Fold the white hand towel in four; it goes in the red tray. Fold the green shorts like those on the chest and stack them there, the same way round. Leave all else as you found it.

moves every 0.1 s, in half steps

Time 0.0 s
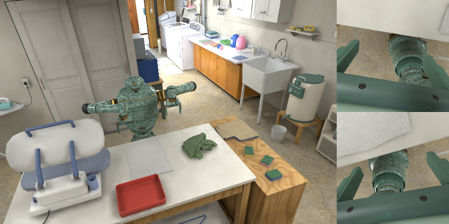C531 R390752613500600500403500477110e318699625 L489739643500600500403500478110e533701698

L500498502
B501503496
R500498502 B504509486
B509518472
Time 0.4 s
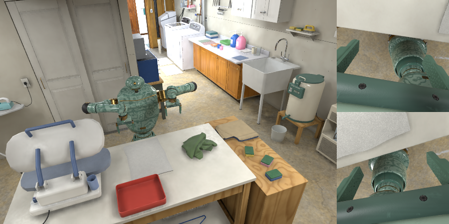C531 R389752613501600500402501480110e318699627 L489738640500600500402500480110e534701695

L502502498 B513527457
B517534445
B520540436
B522544430
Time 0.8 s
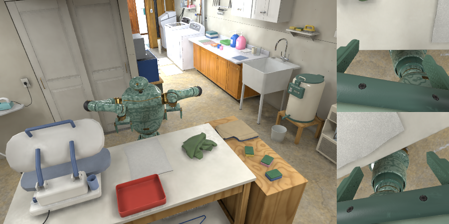C531 R386752612501600500400501494110e318699636 L489739624500600500400500495110e542701671

B524546426
B525546425
B524545427
B522543432
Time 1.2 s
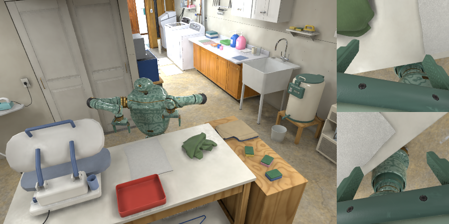C531 R381752611500600500402500518110e320699649 L483739598500600500402500519110e546701635

B518537441
B515531451
B511523465
B506513479
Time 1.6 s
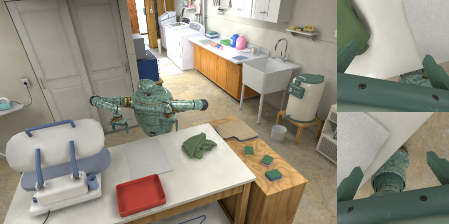C531 R379752611500600500405500531110e324699658 L478739585500600500405500531110e545701610

hold
hold
hold
hold
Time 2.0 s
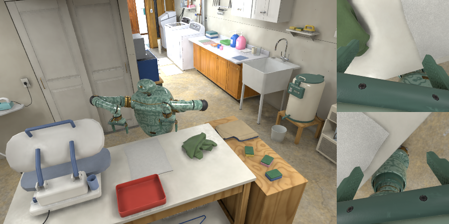C531 R378752611500600500405500531110e324699659 L478739585500600500405500532110e544701608

hold
hold
R508500499500496500460 L489500490500496500460
R519500497500492500460 L477502475498492500460
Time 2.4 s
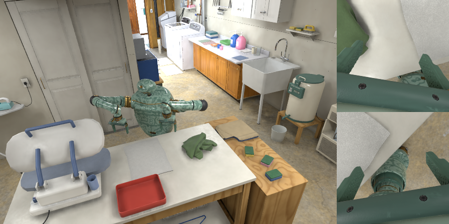C531 R380752611500600500404500529092e324699658 L476739583500600500405500530083e544701608

R529502492500488500460 L464506456496488499460
R538504491500486500473 L455510449496484501480
R542506490500484500500 L451514445496482501500
R542508490500482500500 L452518443496482501500
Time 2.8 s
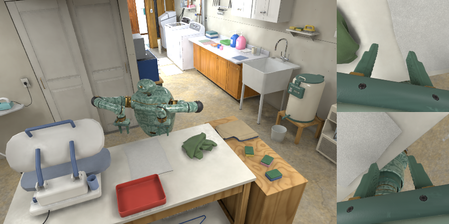C531 R387754609500600500402500519050e329699653 L467742572500600498402501519050e534700602

R540512490500482500500 L451520445496482501500
R540514492498482500500 L451524445496482501500
R540516490498482500500 L453528445496482501500
R540518490500482498500 L457532445494482501500
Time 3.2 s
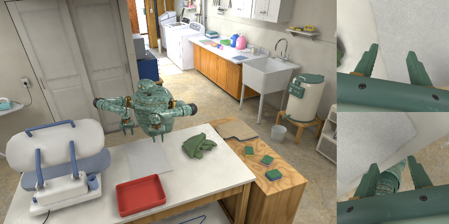C531 R396757606500600500400500505050e335700647 L457747560501600496400501506050e523701595

R540522492500482498500 L459536446494482501500
R540524492500482500500 L459538448496482501500
R540526492500484500500 L459540450498482502500
R540528492498482500500 L461544450498482502500
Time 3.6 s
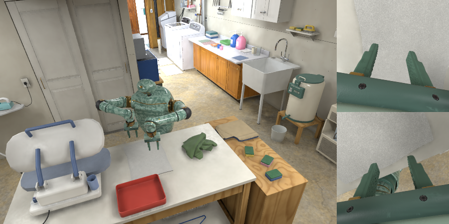C531 R403762604500600500400500494050e341702641 L449755550501600495400501494050e511705590

R538532491498482500500 L464548452496482501500
R536534491500482500500 L468552453496482501500
R534538491500482498500 L472556458498482502500
R531546492500484498500 L475560462498482500500
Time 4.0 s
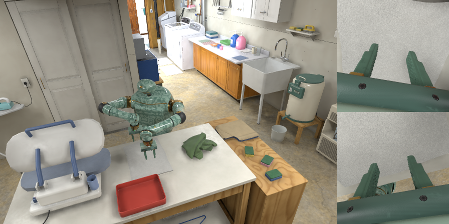C531 R412771602500600500402500479050e347706635 L442768540501600494402500479050e500712587

R529552494498486500500 L478564467498484500500
R525552495498488500500 L482564469498486502500
R519544497500490500500 L487556476498490502500
R514532498500492500500 L490540484498494500500
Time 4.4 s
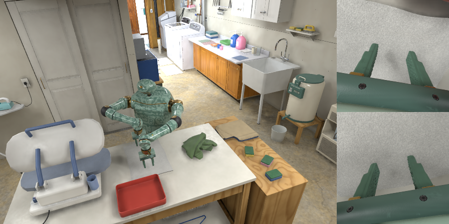C531 R416780600500600500404500472050e352712631 L439780534502600494404500471050e492720586

R506516499 L495520493498496500500
hold
hold
R502498502
hold
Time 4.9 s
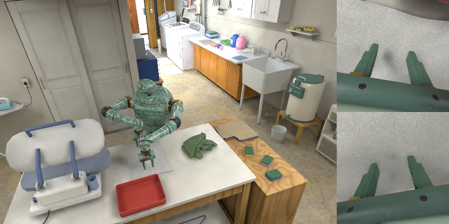C531 R417782600500600500405500470050e353713631 L438782533502600493405500470050e491722586

hold
hold
L500496502
R500498502
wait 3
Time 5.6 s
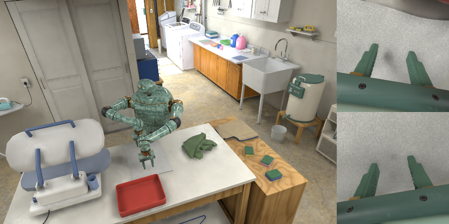C531 R417782600500600500405500470050e353713631 L438782533502600493405500470050e491721586

R502504502500498500500 L504504503
R504510503 L506510503
R506516503500498500500 L510518501500498500500
R508520501 L512520502
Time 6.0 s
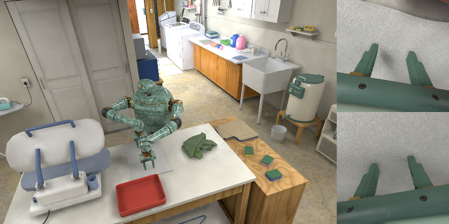C531 R418785601500600500405500469050e353714630 L439785534502600493405500469050e492722585

R506518501498498498500 L510518501500498502500
R504512501 L508514503
R502506500500498500500
L502502500
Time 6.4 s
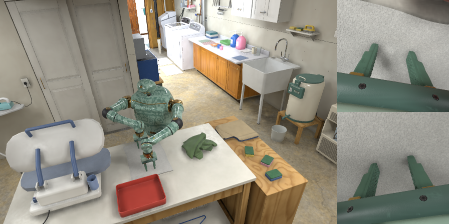C531 R418786600500600500405500468050e354716630 L441787534502600493405499468050e494724585

hold
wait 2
L500500500
L500504500
R502504502 L500506500
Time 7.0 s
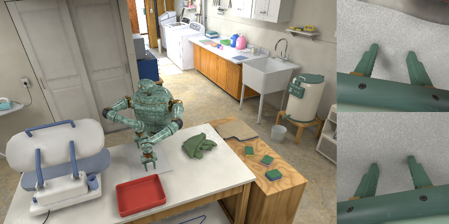C531 R418786600500600500405500468050e354716630 L441788534502600493405499468050e494724585

L500506500
L500504500
L502506500
hold
L500504500
hold
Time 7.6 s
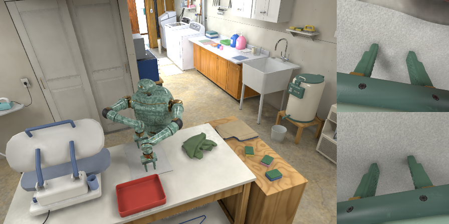C531 R419786600500600500405500468050e354716630 L441789534502600493405499468050e494725585

hold
hold
R500504500500500500490 L502506500500500500490
R500504500500500500490 L502506500500500500490
R500504500500500500490 L500504500500500500490
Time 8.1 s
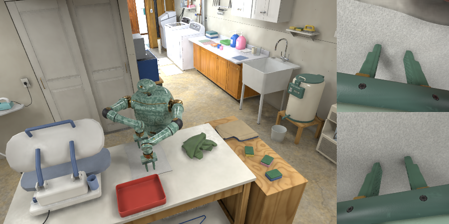C531 R419786600500600499405500468040e354716630 L441789534502600493405500468038e494725585

R500504500500500500490 L500504500500500500490
R500506500500500500490 L500506500500500500490
R500504500500500500490 L500506500500500500490
R500504500502500500490 L500506500500500500490
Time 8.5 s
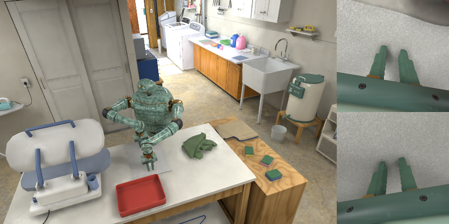C531 R419786600500600499405500468013e354716629 L441789534502600493405500468020e494725585

R498506500502500500490 L500506500500500500490
R498504500500500500494 L500506500500500500490
R498504500500500500494 L500506500500500500494
L500504500500500500495
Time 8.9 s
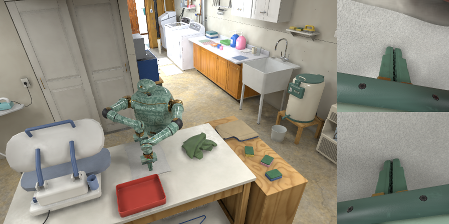C531 R419786600500600500405500468003e354716630 L441789534502600493405500468001e494725585

R500506502500500500495
L500506500
hold
R500504500
hold
hold
hold
R500506502
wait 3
R500504500
hold
hold
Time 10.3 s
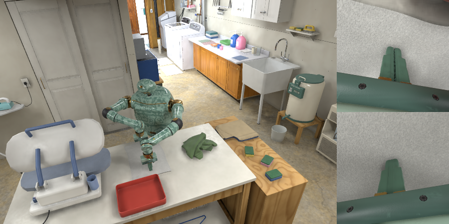C531 R419786600500600499405500468000e354716630 L441789534502600493405500468000e494725585

R500506502
hold
hold
hold
hold
R500504500
hold
hold
R500506502
hold
hold
hold
hold
R500504500
hold
hold
R500506502
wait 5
R500504500
hold
hold
R500506502
hold
hold
hold
hold
R500504500
hold
hold
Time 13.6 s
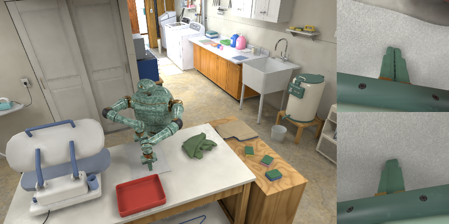C531 R419786600500600499405500468000e354716630 L441789534502600493405500468000e494725585

R500506502
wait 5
R500500500 L500502500
R500494500 L500496500
R500486500 L500488500
R500480502 L502480500
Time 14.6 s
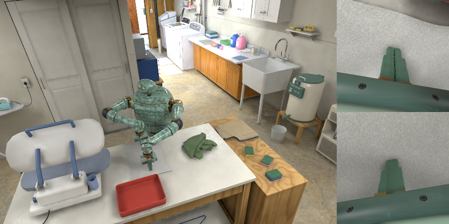C531 R419785600500600500405500468000e354715630 L441788534502600493405500468000e494724585

R500480502 L502480502
R500486502 L500486502
hold
R500498500
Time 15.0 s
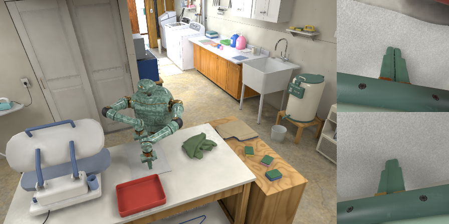C531 R419782600500600500405500468000e354713630 L441785534502600493405500468000e494723585

hold
R500498502500500500540 L500498502500500500540
R498500502500500500540 L498498502502500500540
R496500499500502500540 L496498499504500501540
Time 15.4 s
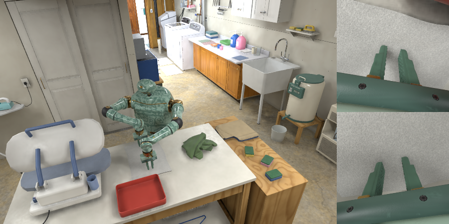C531 R418782600500600500405500468040e354713630 L441785534502600494405500468036e494723585

R496502499500502500540 L496498499502500500540
R498500500500500500540 L498500502500500500540
R500500502500500500525 L500500502500500500530
R502502502 L502502500
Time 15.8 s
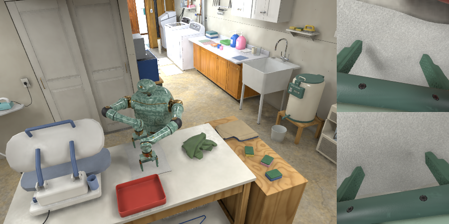C531 R418782600500600500405500468105e353713630 L440785534502600495405500468105e492723585

R502506500 L500506500
R500510500 L500510502
R500512502 L500510502
R500512502 L502510500
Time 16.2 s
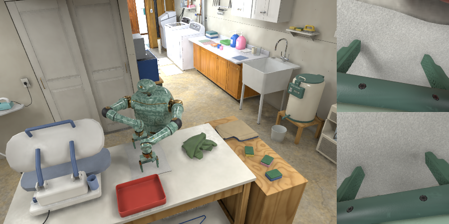C531 R418784600500600500405500468105e354714630 L440786534502600495405500468105e492724585

R502508502 L500508500
R502504500 L500506502
R500502502 L500502502
hold
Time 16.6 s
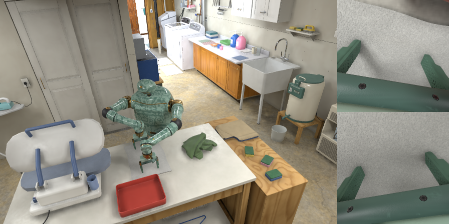C531 R418786600500600500405500468105e354715630 L440788533502600495405500468105e492725585

hold
hold
R500500500 L500502502
R500504500 L500504502
R502506500 L500506500
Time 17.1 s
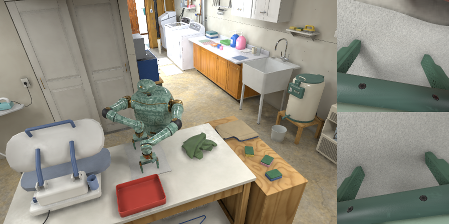C531 R418786600500600500405500469105e354716630 L440789533502600495405500468105e492725585

R502506502 L500506500
R500506502 L500508500
hold
R500506502
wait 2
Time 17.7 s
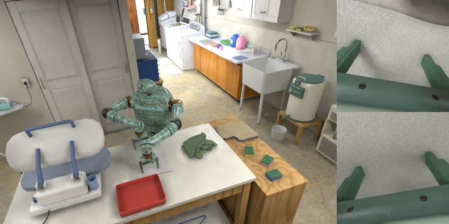C531 R418786600500600499405500469105e354716630 L440789533502600495405500468105e492726585

R500506502502500500490 L500506500500500500490
R500506500502500500490 L500506500500500500490
R500506500500500500490 L500506500500500500494
hold
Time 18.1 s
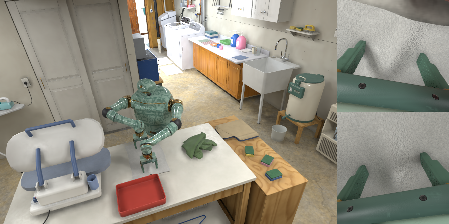C531 R418786600500600500405500469090e354716630 L440789533502600495405500468090e492726585

hold
L502508500
hold
L500506500
hold
L500508500
hold
hold
hold
hold
hold
L502506500
hold
L500508500
hold
hold
hold
hold
R500508502
hold
R500506500
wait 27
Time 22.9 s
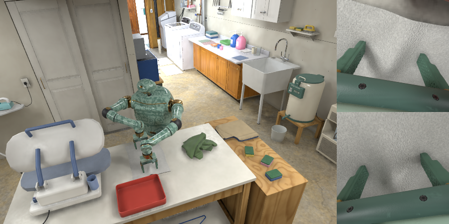C531 R418786600500600499405500469090e354716630 L440789533502600495405500468090e492726585

R500508502502500500490 L500506500500500500490
R500508502502500500490 L500508500500500500490
R500506500500500500492 L502508500500500500495
hold
